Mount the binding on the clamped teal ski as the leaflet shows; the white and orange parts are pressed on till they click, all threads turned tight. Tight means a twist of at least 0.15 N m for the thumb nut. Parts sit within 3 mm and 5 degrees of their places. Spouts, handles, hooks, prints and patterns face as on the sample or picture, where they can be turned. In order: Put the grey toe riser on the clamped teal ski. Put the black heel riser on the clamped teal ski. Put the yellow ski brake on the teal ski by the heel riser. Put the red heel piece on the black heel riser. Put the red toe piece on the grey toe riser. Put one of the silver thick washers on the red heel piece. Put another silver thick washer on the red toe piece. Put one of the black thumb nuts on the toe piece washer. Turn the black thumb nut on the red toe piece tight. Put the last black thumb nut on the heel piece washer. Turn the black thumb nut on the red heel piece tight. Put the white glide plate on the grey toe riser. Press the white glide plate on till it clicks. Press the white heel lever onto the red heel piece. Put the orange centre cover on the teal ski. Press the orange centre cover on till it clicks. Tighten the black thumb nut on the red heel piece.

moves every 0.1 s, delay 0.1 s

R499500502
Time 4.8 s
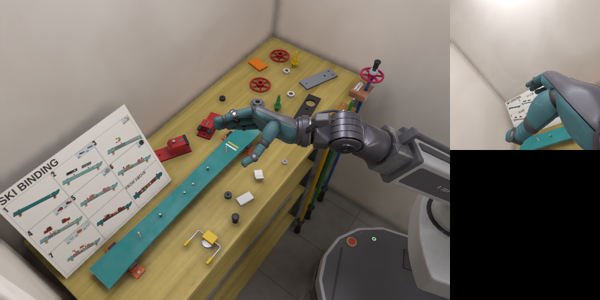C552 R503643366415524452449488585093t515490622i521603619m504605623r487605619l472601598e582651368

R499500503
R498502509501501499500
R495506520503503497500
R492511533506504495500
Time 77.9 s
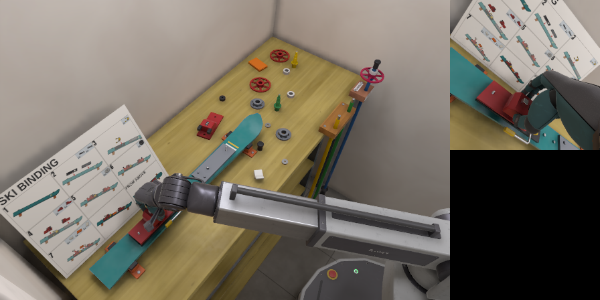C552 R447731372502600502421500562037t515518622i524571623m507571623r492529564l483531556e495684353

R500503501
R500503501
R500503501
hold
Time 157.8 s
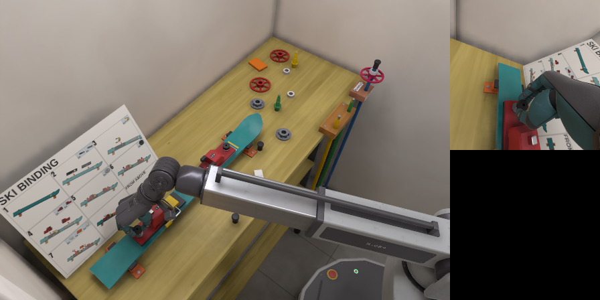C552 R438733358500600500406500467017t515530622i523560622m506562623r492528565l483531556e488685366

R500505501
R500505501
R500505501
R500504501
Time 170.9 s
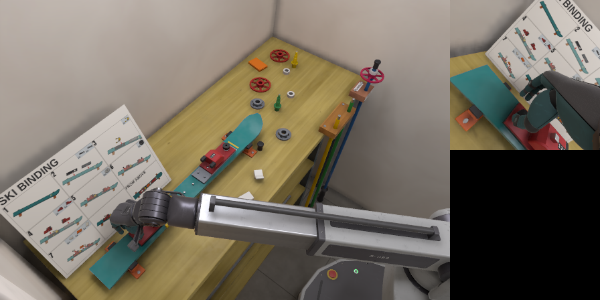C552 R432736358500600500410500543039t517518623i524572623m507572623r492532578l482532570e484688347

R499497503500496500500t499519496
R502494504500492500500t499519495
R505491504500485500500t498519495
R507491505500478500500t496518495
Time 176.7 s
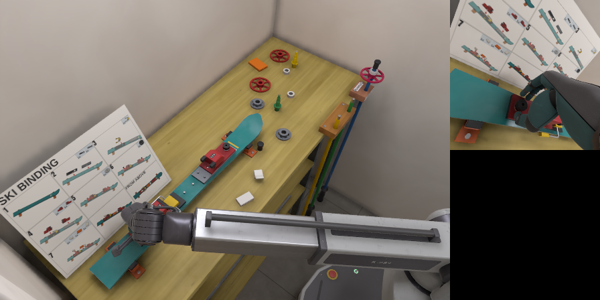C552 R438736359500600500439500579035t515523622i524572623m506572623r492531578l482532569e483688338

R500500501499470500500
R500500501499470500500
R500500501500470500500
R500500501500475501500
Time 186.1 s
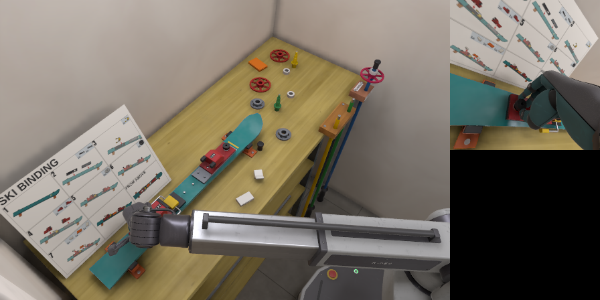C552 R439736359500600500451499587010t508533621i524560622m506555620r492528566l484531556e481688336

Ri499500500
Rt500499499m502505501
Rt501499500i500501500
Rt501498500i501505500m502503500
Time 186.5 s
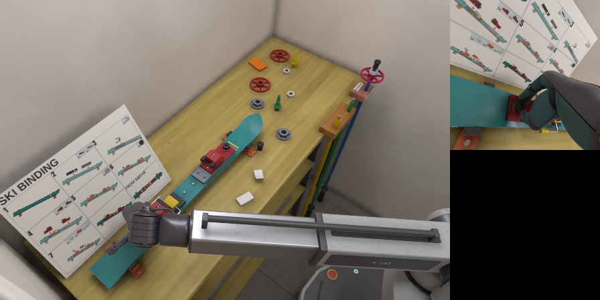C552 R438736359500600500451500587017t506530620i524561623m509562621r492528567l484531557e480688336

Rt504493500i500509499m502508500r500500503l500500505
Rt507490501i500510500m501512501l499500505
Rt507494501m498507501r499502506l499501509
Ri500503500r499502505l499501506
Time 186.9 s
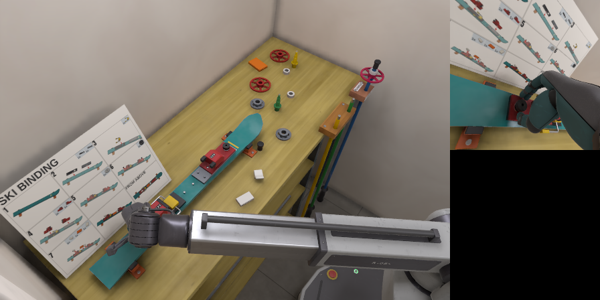C552 R438736359500600500451500587035t512522621i524572623m510572622r492528571l483531562e480688336

R500500501500499500500t502501500m496500500
R500500501500495500500t501501500m497500500r500501503l500501502
R500500501500489500500r500501503l500501502
R501499501500480500500r500501503l500501502
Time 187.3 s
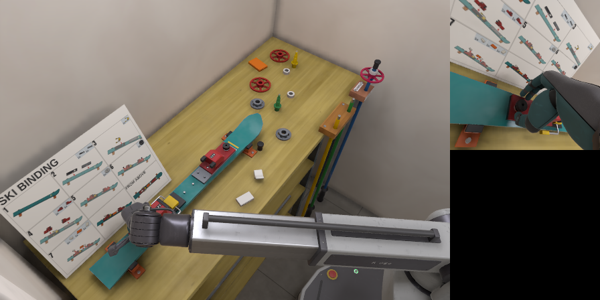C552 R438736359500600500444500583035t514523622i524572623m506572622r491530576l482532566e482688337

R501500501499473500500l500501504
R500500502499471500500
R500500501500470500500l500500503
R500500501500470500500
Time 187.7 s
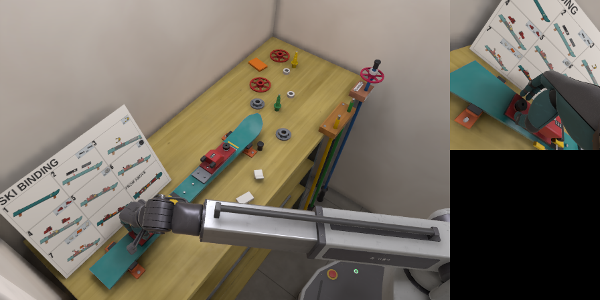C552 R438736359501600500415500552034t514523622i524572623m506572622r491531578l482532570e488688345

R500500501499471501500
R500500501499477501500
R500500501499484500500
R500500501500492500500
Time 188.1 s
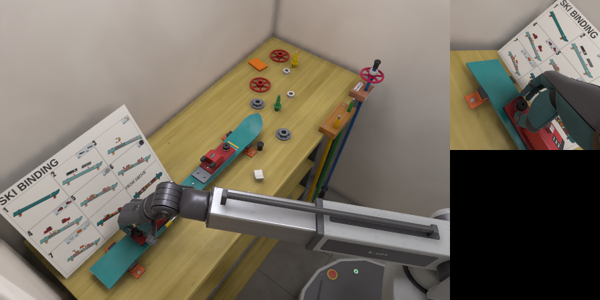C552 R438736359500600500402500520034t514523622i524572623m506572622r491531578l482532570e491688353

hold
R500499501
R500499501499500500500
R500500501
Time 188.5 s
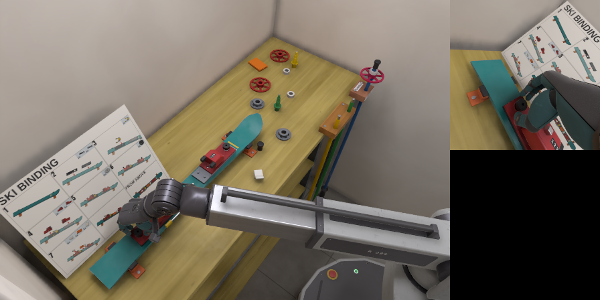C552 R438736359500600500402500518034t514523622i524572623m506572622r491531578l482532570e491688354

hold
hold
hold
R500500501500484500500t501503500i500499500m500498500
R500500500500468500500t501504500i500497500m500496500
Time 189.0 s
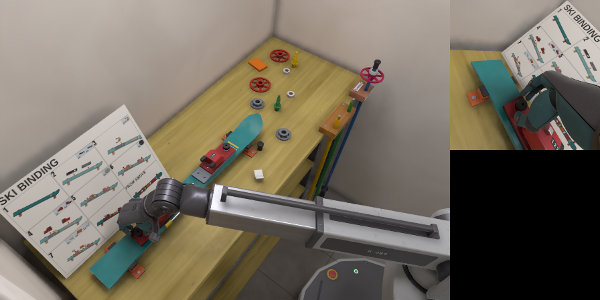C552 R438736359500600500400500509034t515523622i524572623m506572622r491531578l482532570e491688356

R500500501500465500500t500504500
R500499501499469500500t500504500i500497500m500496500
R500499502499481500500i500497500m500496500
Rt500503500i500497500
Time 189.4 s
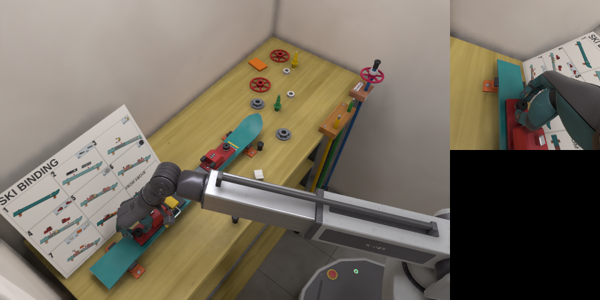C552 R438736359500600500406500467024t515528622i524568623m506567622r491531578l482532570e487688366

Rt500503500i500497500m500496500
Rt500504500i500497500
Rt500499500i500497500m500496500
Rt500498500i500497500m500496500
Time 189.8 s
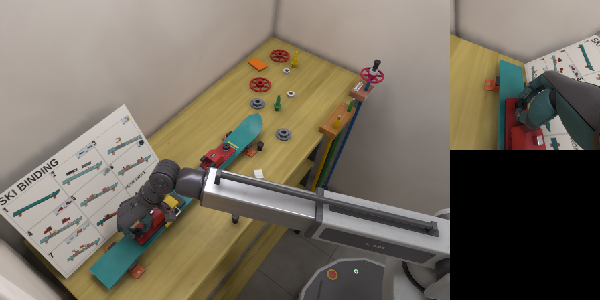C552 R438736359500600500406500467020t515529622i524565623m506563622r491531578l482532570e487688366

Ri500497500m500501500
R500500501500502500500i500496500
R500500501500511500500
R500500501500523500500t501509498i499497500m500495499r500500499l501500500
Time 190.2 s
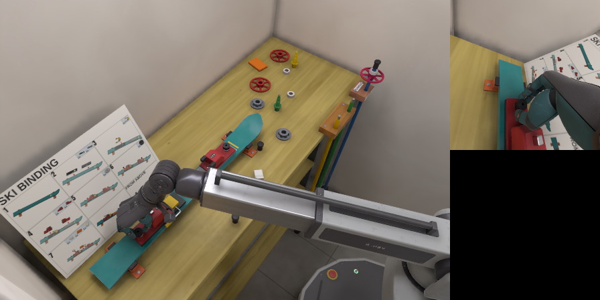C552 R438736359500600500405500470020t515527622i524562623m506564623r491531578l482532570e487688366

R501500501500531500500t503525491i498490497m499487495r500499496l501500497
R501500501500535500500t504533485i497484495m499483493l502499496
R500500501501537500500t505529487m499486494r500499496
R499499502501537500500t508528487m500485493r500499496l502499496
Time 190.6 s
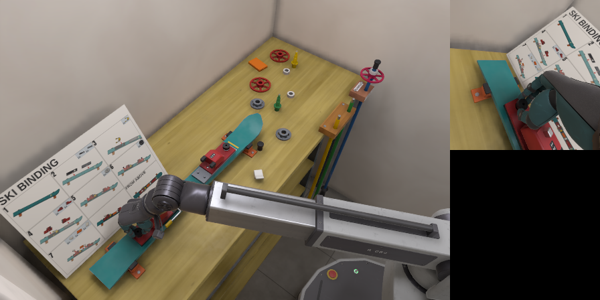C552 R438736358500600500403500523014t510532621i525560622m505561622r492530575l483531567e491688352

R500499502500535500500t511532484i496484494m500482491r500499496l501499496
R500499502500534500500t514536481i496483494m499479490r500499496l501499496
R500499502500532500500t517538478i495481493m497477488r500499496l501499496
R501499501501529500500t519538478m495476487r500499496
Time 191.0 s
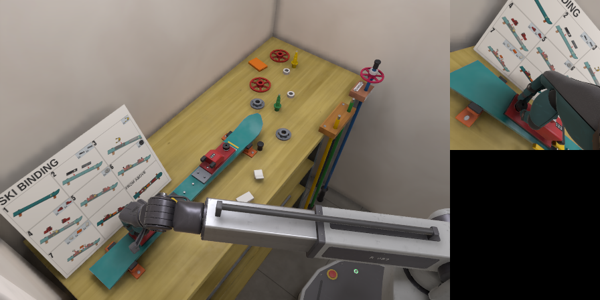C552 R438736359500600500422500563011t505533620i525558622m509561623r492529572l484530562e488688344

R501499502500526500500t522537478i495480492r500499496l500500498
R501499501500523499500t522538477m498480488r500499496l500501498
R499499498500514499500t515534480i498480492m499486492r500500496
R496499497500505500500t514537479i492476490m499488495l500501499
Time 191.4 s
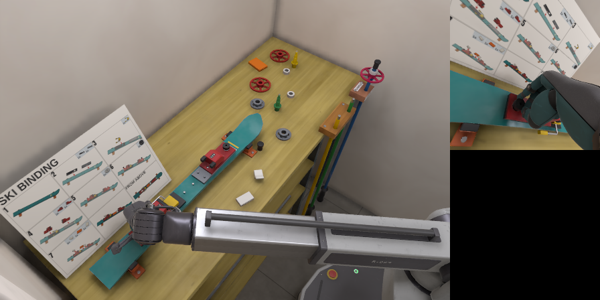C552 R439736360500600500449500586000t506540618i528558622m506547616r492528567l483530558e482688337

hold
Rt516534480m499487494r500500497l500500499
Rt517531482m498483491
Rt513517492i496486495m499489494r500501501l500500502
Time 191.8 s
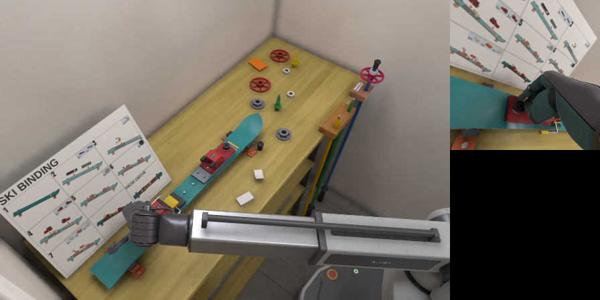C552 R438736360500600501452499587000t505550615i525555621m506553622r492528565l483531557e480688336

R500499495t509494502i499504500m500505498r500501506l500501509
Rt509475506i499515502m500515500r499503512l500500510
R500500496t510471506i499516501m500515500l499501510
Rt512467507i499515501r499502506
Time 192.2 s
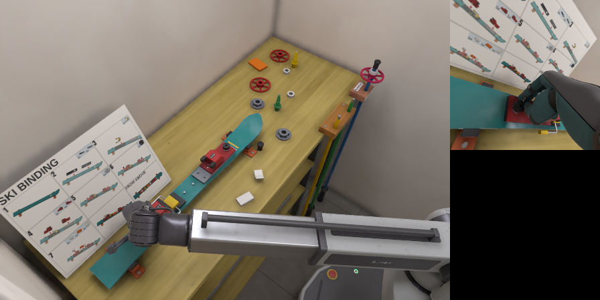C552 R438735360500600501451499587003t505546615i524564623m506564622r492530574l483531565e480688336

Rt514468506i500506499l500502504
R498505497t515473504i500501500
Rt503496501l500501502
Rt497507500
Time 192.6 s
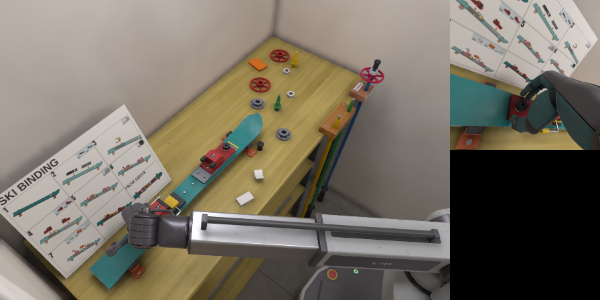C552 R438736359500600501451499587046t520512622i524572623m506572623r491532578l482532570e480688336

Rt495511500
hold
hold
R500497501t499496500i500506500m500505500
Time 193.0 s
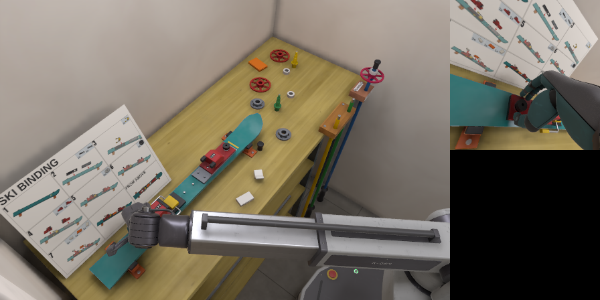C552 R438736359500600500451500587035t516522622i524572623m506572623r491532578l482532570e480688336

R501492501t499492500i500509500m500509500
R503484502500499500500t500489500i500511500m500511500
R505477504500497500500t500489500i500511500m500511500
R511472506500493502500t500489500i500511499m500511500
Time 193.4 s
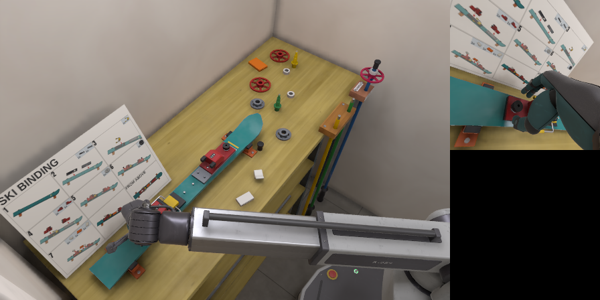C552 R439729359500600500449499586057t515511622i524584623m506584623r491532578l482532570e482682337

R518471509501490504500t500489500i500510499m500511500
R525476512502487505500i500507499
R529483514503484505500
R531491514504482505500
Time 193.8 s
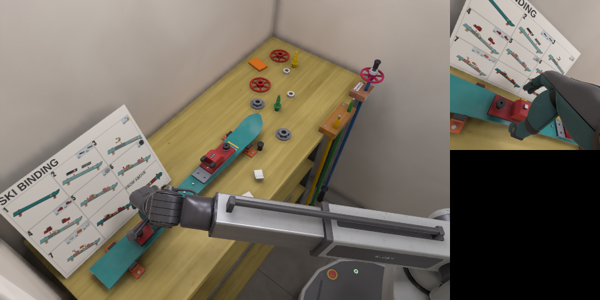C552 R447720363494600502436494577078t515501622i524594622m506594623r491532578l482532570e493676341

R531496515504482504500
R531500515505482504500
R531504515505483503500
R531506515505483502500
